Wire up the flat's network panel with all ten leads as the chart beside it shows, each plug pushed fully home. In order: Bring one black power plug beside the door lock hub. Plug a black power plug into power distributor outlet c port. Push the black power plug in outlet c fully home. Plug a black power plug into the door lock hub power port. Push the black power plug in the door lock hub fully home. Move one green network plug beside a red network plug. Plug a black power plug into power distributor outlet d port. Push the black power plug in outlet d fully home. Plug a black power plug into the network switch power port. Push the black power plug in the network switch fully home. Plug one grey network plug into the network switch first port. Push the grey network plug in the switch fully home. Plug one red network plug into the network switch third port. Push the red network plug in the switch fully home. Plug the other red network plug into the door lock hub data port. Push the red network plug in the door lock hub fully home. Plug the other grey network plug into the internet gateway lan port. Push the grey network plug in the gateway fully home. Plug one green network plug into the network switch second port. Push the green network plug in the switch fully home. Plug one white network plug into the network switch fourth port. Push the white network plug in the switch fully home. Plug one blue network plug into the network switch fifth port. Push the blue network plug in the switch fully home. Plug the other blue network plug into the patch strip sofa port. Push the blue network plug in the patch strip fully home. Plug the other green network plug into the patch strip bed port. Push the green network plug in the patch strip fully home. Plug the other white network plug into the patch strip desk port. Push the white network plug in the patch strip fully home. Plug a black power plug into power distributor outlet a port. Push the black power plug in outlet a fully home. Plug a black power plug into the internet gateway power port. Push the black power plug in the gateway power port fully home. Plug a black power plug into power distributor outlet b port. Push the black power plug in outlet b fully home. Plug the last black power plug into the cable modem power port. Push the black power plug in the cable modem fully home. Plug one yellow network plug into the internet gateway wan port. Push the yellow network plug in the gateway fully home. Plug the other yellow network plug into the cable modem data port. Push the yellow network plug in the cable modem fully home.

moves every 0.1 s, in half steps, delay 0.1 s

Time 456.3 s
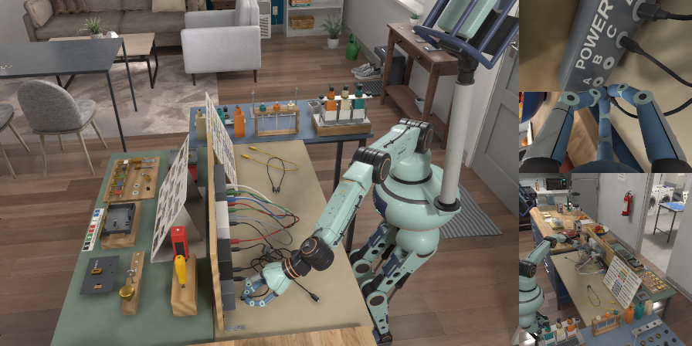C535 R485757465421562495561579506006t500493645i511505646m488506646e583690535

R492502499
R492500499
R492500499
hold
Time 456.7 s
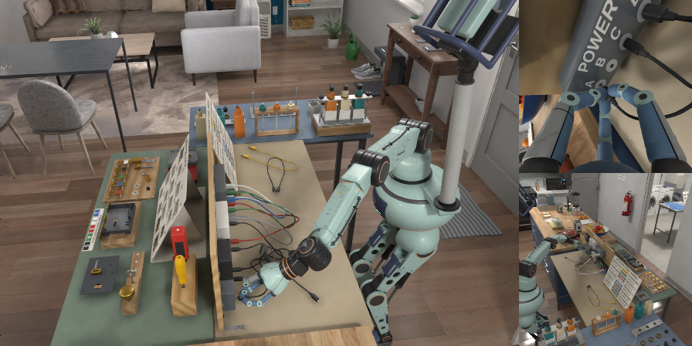C535 R484757465421562495561579506006t500494645i512506646m488506646e582692535

Ri485497493
hold
hold
R500500500
R502500500
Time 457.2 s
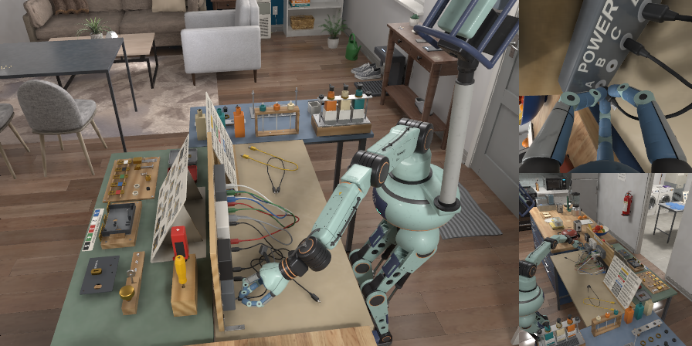C535 R483757465421562495561579506006t500494645i511506646m488506646e582693535

hold
hold
R496502499
R494502499
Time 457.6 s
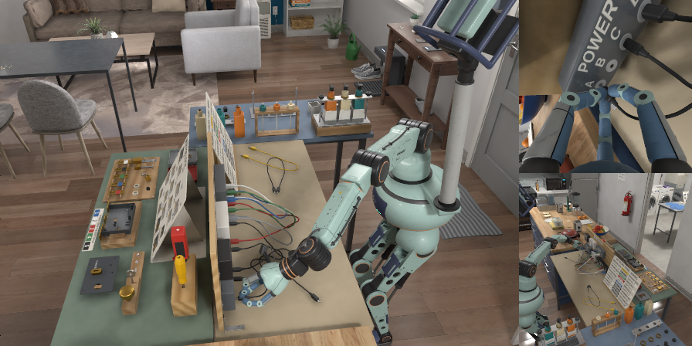C535 R484757465421562495561579506006t500494645i511506646m488506646e582692535

hold
hold
R496500499t500501499i482495490m517495491
R494500499t500504498i479493488m520494489
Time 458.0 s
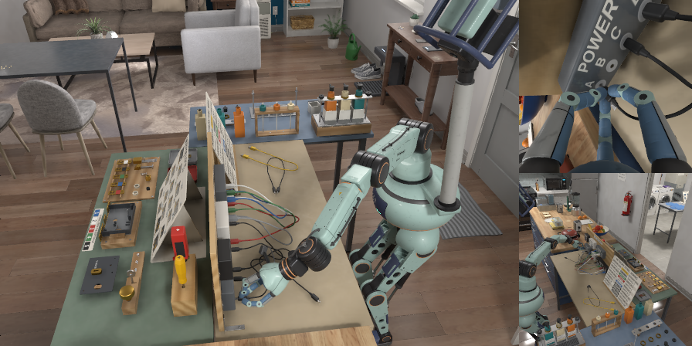C535 R483757464421562495561579506006t500494645i511506646m488506646e582693535

R494500501m520494488
R492500501i480494489
R492500501m519494489
R492502501
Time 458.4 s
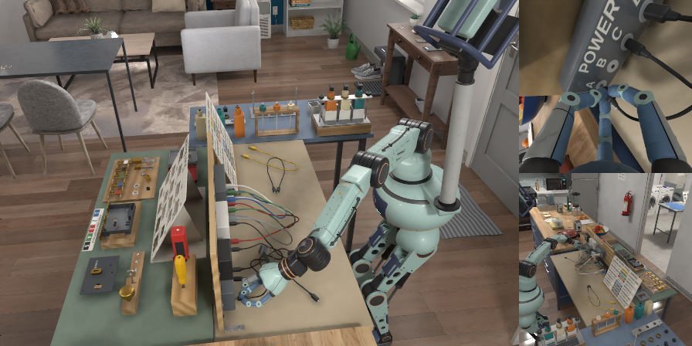C535 R483757464421562495561579506005t500495644i511506646m488506645e582694535

Rt500502499
R492500501
Ri480493488m520495489
R492502501
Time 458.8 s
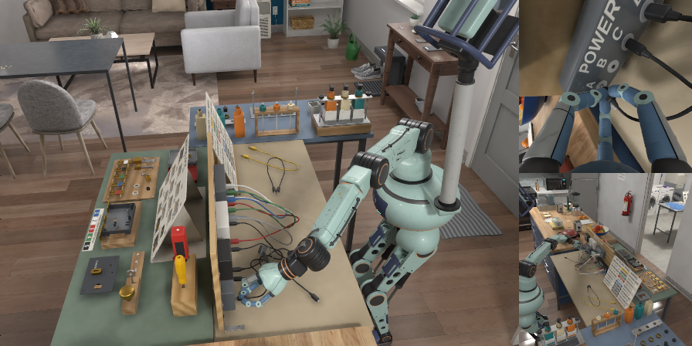C535 R483757464422562495561579506005t500495644i511507646m488506645e582694535

hold
hold
R492502501i479493488
Rm521494488
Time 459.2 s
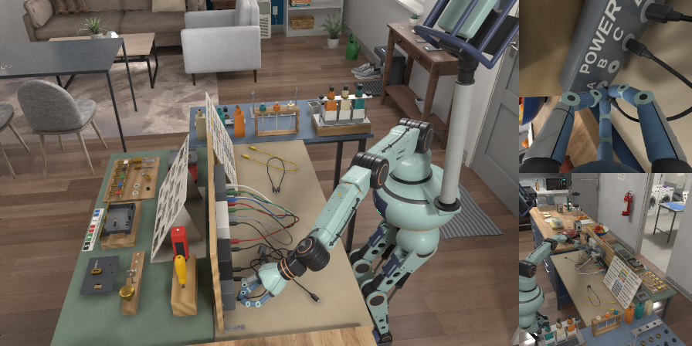C535 R483757464422562495562579506005t500495644i511506646m488506645e582695535

R489502502i479493487
hold
hold
R496502501i484494491m516494491
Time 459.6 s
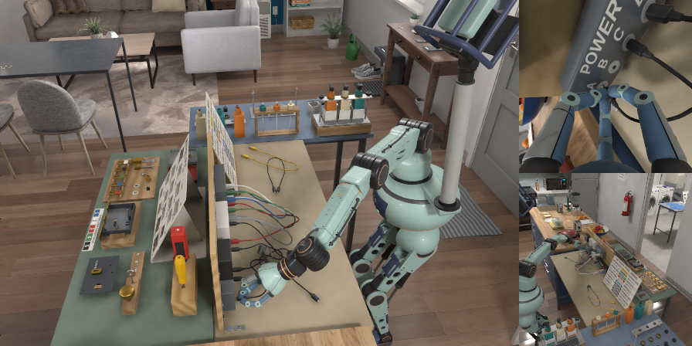C535 R482757464422562495562579506005t500495644i511506645m488506645e582695535

R500502502t500501500i494498498m506498498
Rt500499500i501501500m499501500
R502500502t500497500i502502500m498502500
R522498502
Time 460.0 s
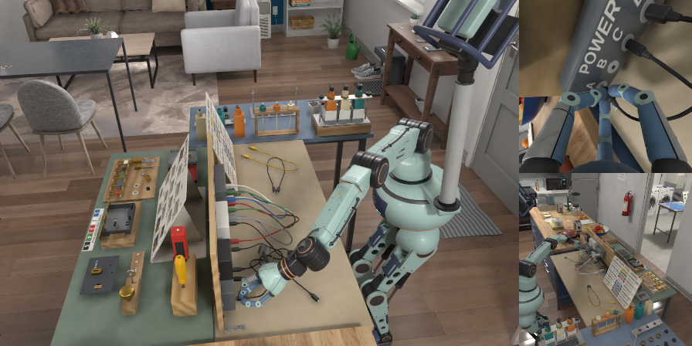C535 R483757464421562495561579506007t500495645i512507646m487507646e582694535

R544496502
R536496502
Rt500495501m501499500
Rt500494501
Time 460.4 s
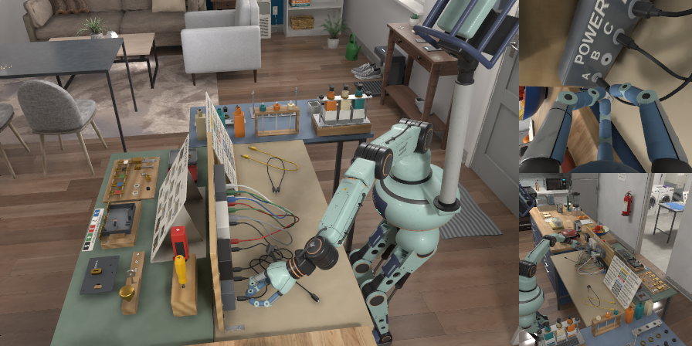C535 R489756465421561494561579506011t500492644i513508646m486508646e584685535

Rt500494502i500500501m501500501
Rt500502501i497498501m503499501
R498498500t500503501
R494498499t500504500i496497500m504498500
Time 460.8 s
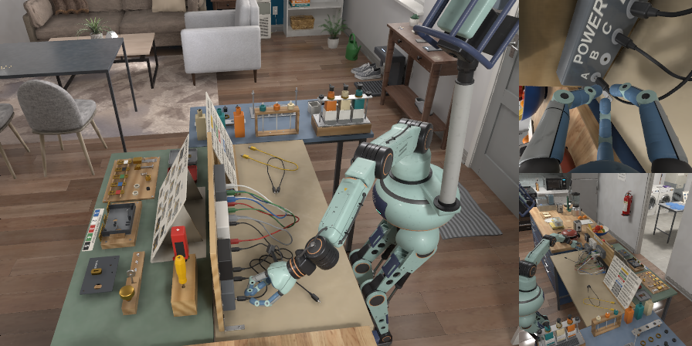C535 R489756465421562495561579506014t500486646i513508647m487507646e584685535

R492500501t500505500i495497500m505497500
R496504501i495497500
R496506499t500505500i495497500m505497500
R496504499t500504500i495497500m505497500
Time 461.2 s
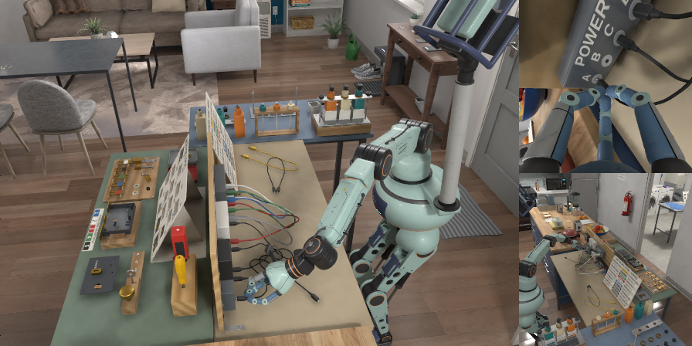C535 R488757465421562495561579506002t500492647i508505647m492505647e584687535

R494502499t500504498i494496497m506497497
R490498498t500505497i493496496m506496496
R486496498
R482494499t500504498
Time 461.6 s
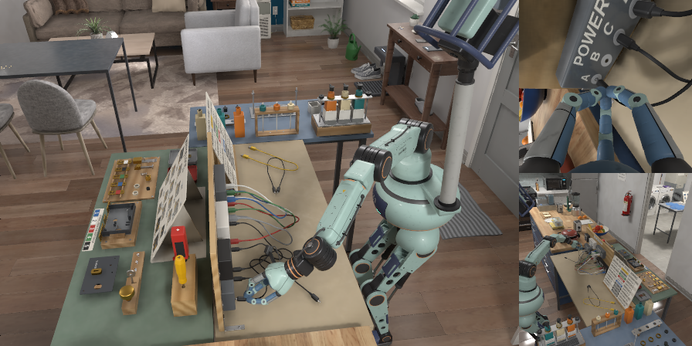C535 R487757465422562495562579506000t500494647i507505648m493505648e583688535

R480494499
R478494498
R476496500
R476498500t500516489i475481480m525482480
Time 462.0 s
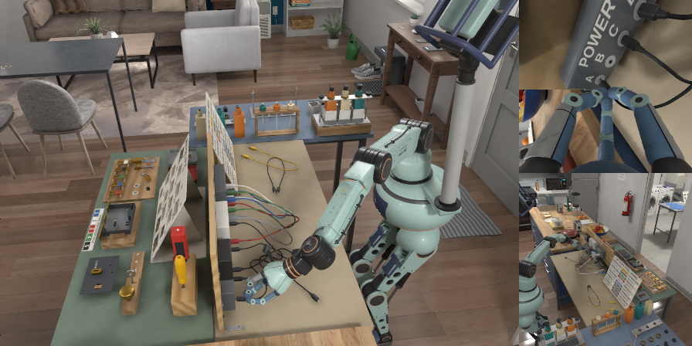C535 R486755464422562495562578506002t500496646i507509648m492508648e583690534

R473500502t500529477i461472458m540473458
R471500501t500525480i463472460m540474460
Rt500516488i468476469m535477469
R469500503t500509494i474479479m528481478
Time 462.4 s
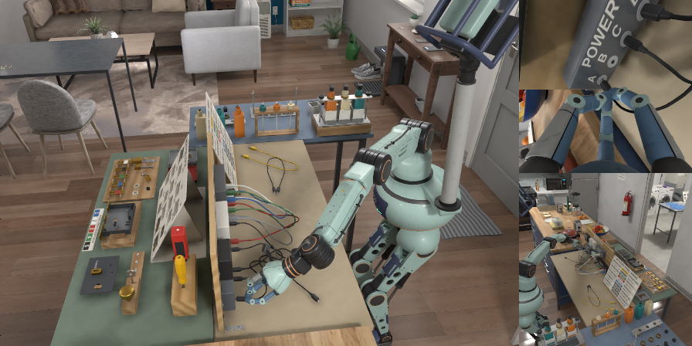C535 R486755464422563495563578506003t500504641i506510648m491508648e583691534

Rt500503497i482484486m521485485
Rt500497501i490488493m513489492
Rt500493503i496491497m508492496
hold
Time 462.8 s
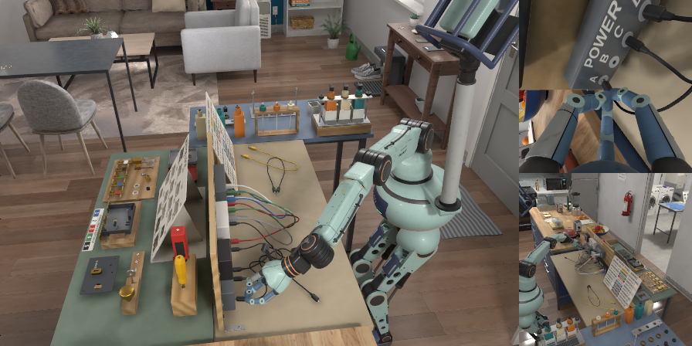C535 R486754464423563495563578506003t500501642i506512648m491510649e583691534

Ri495490497
R473508505t500501499i491487494m511488493
Rt500502499
R472508507
Rt500501500
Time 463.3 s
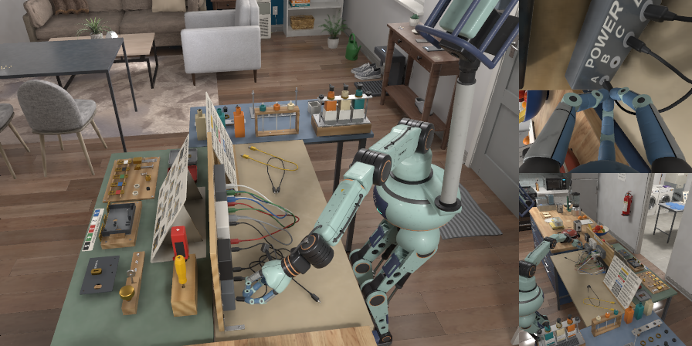C535 R486754463422563494563578506004t500498643i507512648m491510649e583691534

R470504507t500501500i490487494
R471504505
R473506503
R473508503
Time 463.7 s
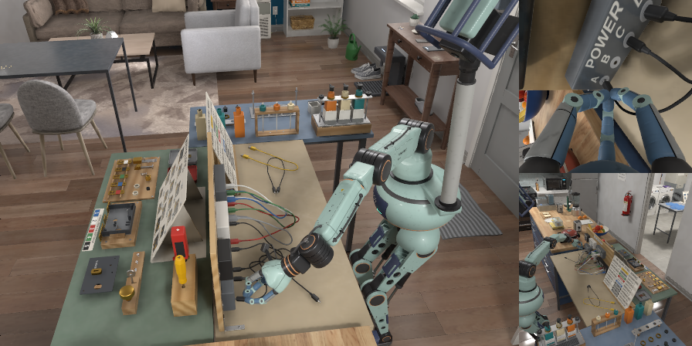C535 R485754463423563494563578506004t500499643i507512648m491511649e583691534

hold
R473506505
hold
hold
